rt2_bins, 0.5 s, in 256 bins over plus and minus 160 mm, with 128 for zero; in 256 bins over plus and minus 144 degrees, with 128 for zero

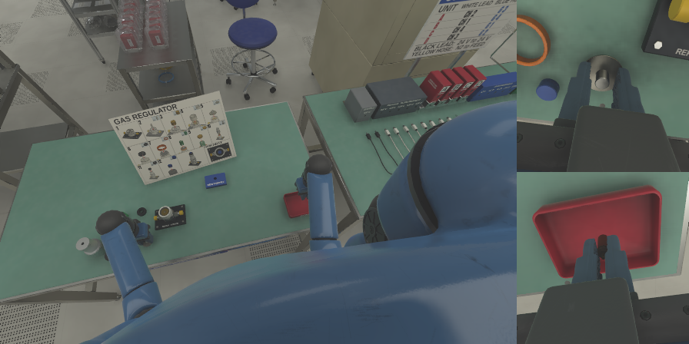R 342 -329 71, 0 0 -100, -17 -99 0, 11. L 429 295 19, 0 0 -100, -17 -98 0, 26. Base. Camera 91 -25 882, 45 -19 -87, -39 -92 0

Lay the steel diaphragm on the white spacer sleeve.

0 128 128 128 128 128 128 255 128 128 130 128 128 128 255 128 128 128
